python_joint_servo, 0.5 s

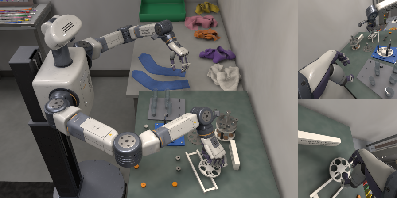R joints 88 35 -88 71 56 -92 75, 678 -297 50, -19 -6 -98, 73 -68 -10, 25, tips 16 19 106, 16 74 108, 7 43 74, -10 40 66, -21 39 60. L joints 73 57 -52 106 91 -66 14, 559 182 190, 0 -30 -95, -81 56 -17, 38, tips 14 -20 124, 24 -73 125, 6 -73 125, -10 -40 66, -22 -39 59. Torso joints 625. Camera 495 -1082 1069, -6 76 -65, 100 4 -4
right.servo_j([1.535, 0.603, -1.544, 1.241, 0.979, -1.611, 1.310])
right.gripper.move(0.025)
right.move_thumb(0.016, 0.019, 0.106)
right.move_index(0.016, 0.074, 0.108)
right.move_middle(0.007, 0.043, 0.074)
right.move_ring(-0.010, 0.040, 0.066)
right.move_little(-0.021, 0.039, 0.060)
left.servo_j([1.271, 0.992, -0.903, 1.844, 1.587, -1.158, 0.252])
left.gripper.move(0.038)
left.move_thumb(0.014, -0.020, 0.124)
left.move_index(0.024, -0.073, 0.125)
left.move_middle(0.006, -0.073, 0.125)
left.move_ring(-0.010, -0.040, 0.066)
left.move_little(-0.022, -0.039, 0.059)
torso.move(0.625)

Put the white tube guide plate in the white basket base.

right.servo_j([1.531, 0.560, -1.597, 1.183, 0.989, -1.615, 1.374])
right.move_index(0.017, 0.074, 0.107)
left.servo_j([1.253, 1.005, -0.903, 1.845, 1.582, -1.143, 0.248])
left.move_thumb(0.015, -0.020, 0.124)
left.move_ring(-0.010, -0.040, 0.065)
left.move_little(-0.021, -0.039, 0.059)
torso.move(0.623)
